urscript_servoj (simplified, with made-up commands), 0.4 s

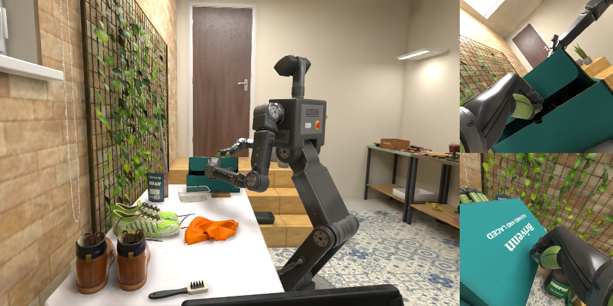R joints 56 17 -64 59 108 -44 -41, 567 43 140, -13 49 -86, 55 76 35, 0, tips 14 49 122, 21 54 126, 4 52 126, -13 51 121, -28 53 109. L joints -11 17 8 104 101 -48 -82, 442 177 137, 56 -54 -63, -44 44 -78, 0, tips 13 -39 124, 22 -48 125, 4 -48 125, -12 -50 121, -28 -53 109. Torso joints 453. Base. Camera -826 1253 467, 73 -67 -13, -68 -73 2
right: servoj([0.9795, 0.2957, -1.1167, 1.0219, 1.8903, -0.7698, -0.7140])
right: rq_move(255)
right: set_thumb([0.014, 0.049, 0.122])
right: set_index([0.021, 0.054, 0.126])
right: set_middle([0.004, 0.052, 0.126])
right: set_ring([-0.013, 0.051, 0.121])
right: set_little([-0.028, 0.053, 0.109])
left: servoj([-0.1901, 0.2962, 0.1448, 1.8237, 1.7615, -0.8404, -1.4283])
left: rq_move(255)
left: set_thumb([0.013, -0.039, 0.124])
left: set_index([0.022, -0.048, 0.125])
left: set_middle([0.004, -0.048, 0.125])
left: set_ring([-0.012, -0.050, 0.121])
left: set_little([-0.028, -0.053, 0.109])
set_torso([0.453])
set_base([0.000, 0.000, 0.0000])

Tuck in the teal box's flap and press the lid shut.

right: servoj([1.1186, 0.1831, -1.1807, 1.0107, 1.8602, -1.0611, -0.9360])
right: set_thumb([0.017, 0.057, 0.119])
right: set_index([0.021, 0.046, 0.123])
right: set_middle([0.004, 0.048, 0.124])
left: servoj([-0.1883, 0.2963, 0.1430, 1.8219, 1.7601, -0.8402, -1.4271])
left: set_thumb([0.014, -0.043, 0.122])
left: set_index([0.022, -0.051, 0.125])
left: set_middle([0.004, -0.049, 0.125])
left: set_ring([-0.012, -0.051, 0.121])
set_base([0.000, 0.000, -0.0004])
